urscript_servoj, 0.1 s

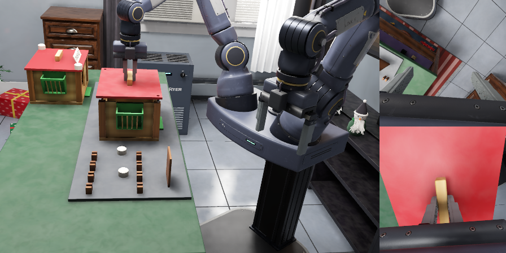R joints 29 17 26 101 -30 66 -52, 429 -314 193, 0 0 -100, -87 49 0, 18. L joints 5 9 -4 92 -20 77 -4, 419 342 274, 0 0 -100, 0 100 0, 110. Torso joints 527. Base. Camera 1052 793 660, -57 -69 -45, -80 60 8
servoj([0.5067, 0.2980, 0.4499, 1.7555, -0.5291, 1.1472, -0.9079]) # right
rq_move(214) # right
servoj([0.0840, 0.1636, -0.0659, 1.6025, -0.3451, 1.3364, -0.0747]) # left
rq_move(0) # left
set_torso([0.527])
set_base([0.000, 0.000, 0.0000])

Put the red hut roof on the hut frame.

servoj([0.5091, 0.3093, 0.4439, 1.7667, -0.5380, 1.1252, -0.9033]) # right
rq_move(254) # right
set_base([0.000, 0.000, -0.0001])
